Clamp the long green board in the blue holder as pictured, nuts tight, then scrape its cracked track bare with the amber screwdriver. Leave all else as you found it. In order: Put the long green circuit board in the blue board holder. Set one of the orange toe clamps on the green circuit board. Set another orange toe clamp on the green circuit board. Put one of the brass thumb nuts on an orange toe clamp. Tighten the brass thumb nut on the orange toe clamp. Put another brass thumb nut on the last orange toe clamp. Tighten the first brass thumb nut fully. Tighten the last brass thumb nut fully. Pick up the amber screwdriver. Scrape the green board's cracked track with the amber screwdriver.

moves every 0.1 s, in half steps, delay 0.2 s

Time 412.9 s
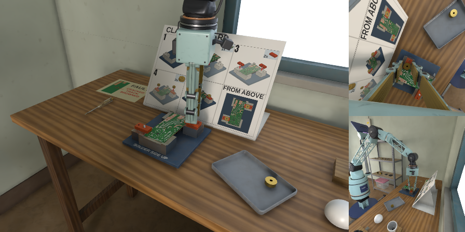C531 R515589405500600501481501402034e465448313

R500500500500420500500
R500500500499420498500
R500500500499420498500
R498500501500420500500
R500500500500420500500
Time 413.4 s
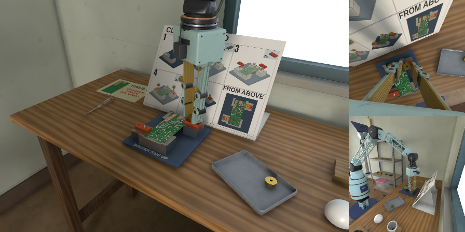C531 R515589405500600501555501416034e465448313

R500500500500420500500
R500500500500420500500
R500500500500420500500
R500500500500420500500
R500500500500420500500
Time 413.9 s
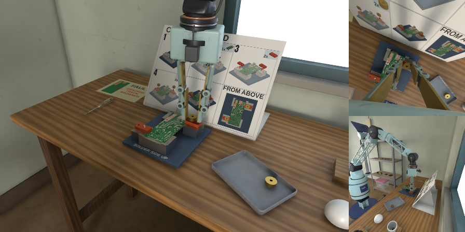C531 R514589405500600501598500478034e465448313

R500500500500420500500
R500500500500420500500
R500500500499420498500
R500502500499420498500
R500500500500420500500
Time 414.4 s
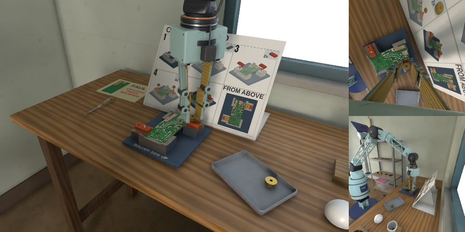C531 R514589405499600500585500552034e465448313

R502500499500420500500
R500500500500420500500
R498500501500420500500
R500500500500420500500
R500500500500420500500
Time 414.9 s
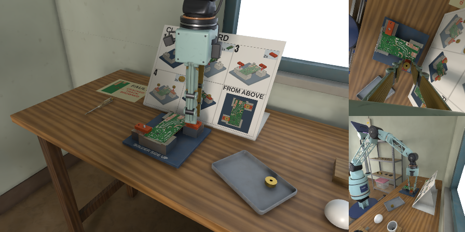C531 R514589405500600500524500597034e465448313

R500500500500420500500
R500500500500420500500
R500500500500420500500
R500500500500444500489
R500500500500508500500
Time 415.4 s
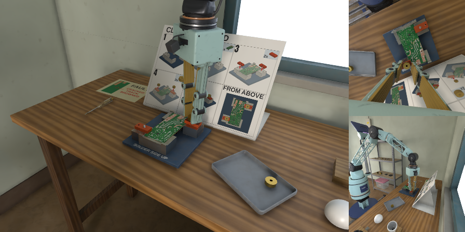C531 R514589405500600500450500587034e465448314

R500500500500562500500
R500500500500580500500
R500500500502582499500
R500500500502582499500
R501500502500582500500
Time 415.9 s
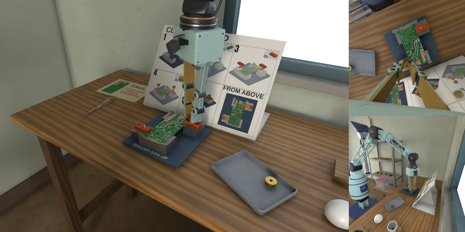C531 R514589405500600500462500592026e465448313

R501500502499582502500
R501500502501580502500
R501500502502580499500
R501500502502580499500
R501500502500580500500
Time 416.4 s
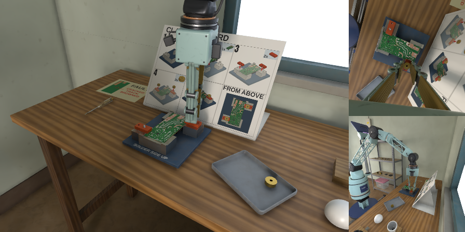C531 R514589404499600500538500592026e465448313

R501500502500580500500
R501500502500580500500
R501500502500580500500
R501500504501582502500
R501500504502580499500
